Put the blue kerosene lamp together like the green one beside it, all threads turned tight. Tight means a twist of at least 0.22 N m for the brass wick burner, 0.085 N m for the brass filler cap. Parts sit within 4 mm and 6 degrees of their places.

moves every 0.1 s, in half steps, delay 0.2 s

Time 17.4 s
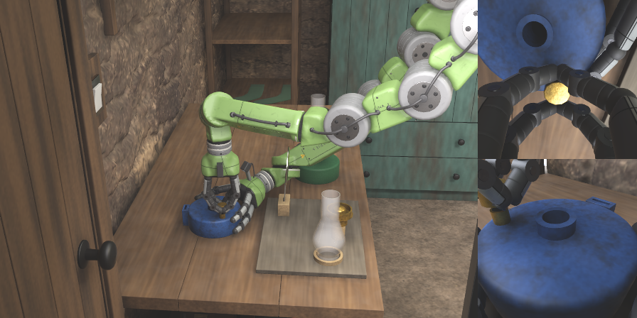C525 R479698587424521438437500577126t519424645i518574646m482573647r482426646e588636623 L483684573500600500600500502000t519504646i518495646m482495646r482505646e556618545

L500504498
L502502499
L502506499
L502510500
L502508500
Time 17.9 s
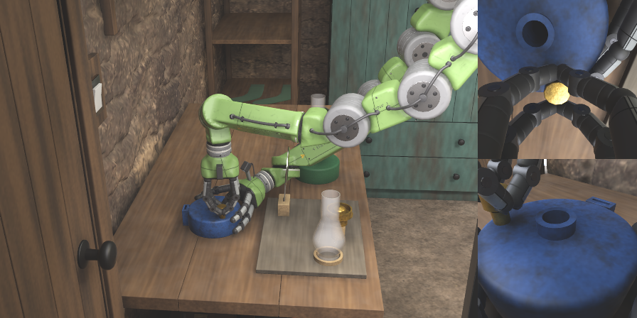C525 R479698587424521438437500577126t519424645i518574646m482573647r482426646e588636623 L483685573500600500600500502000t519504646i518495646m482495646r482505646e555618545

Rt499523506m501462506
Lt500481490i500528484m500527484r500473484
Lt500485492i500523488m500522488r500478488
hold
hold
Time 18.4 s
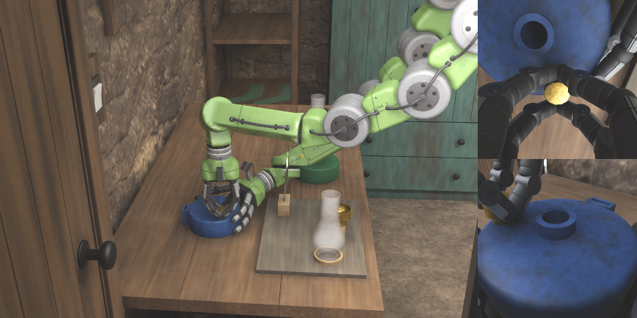C525 R479698587424521438437500577126t518424645i518574646m482573647r482426646e588636623 L483687573500600500600500502000t519504646i518494646m482495646r482505646e555618545

L502502499
L502502499500506500500
L502502499500534500500
L502500499500568500500
L502500499500598500500
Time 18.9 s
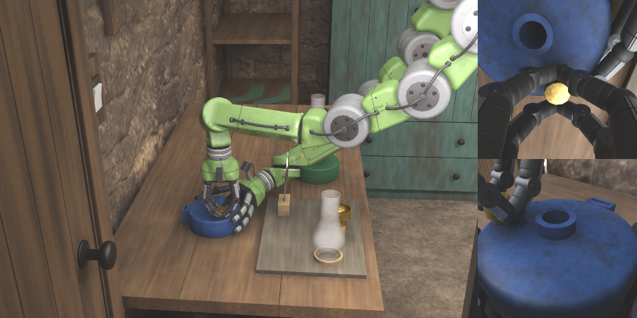C525 R479698587424521438437500577126t518424645i518574646m482573647r482426646e587636623 L483687573500600500600500499000t519504646i518494646m482495646r482505646e555618545

L502500499500616500500t500483491i500526485m500525486r500475486
L502500499500622500500t500481489i500529482m500528483r500472483
L502500499500624500500t500479488i500531480m500530481r500470481
L502500499500624500500e496486501
L502500499500626500500
